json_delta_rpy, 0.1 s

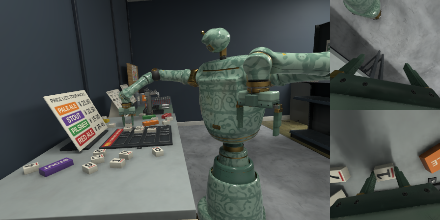R 491 -512 872, -1 -1 -100, -85 52 0, 49. L 402 387 1002, 0 -1 -100, 0 100 -1, 110. Base. Camera 968 714 1188, -54 -83 -18, -83 55 -7

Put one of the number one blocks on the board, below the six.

{"right": {"position": {"x": -0.8, "y": 3.1, "z": 11.6}, "grip": 0.32}}
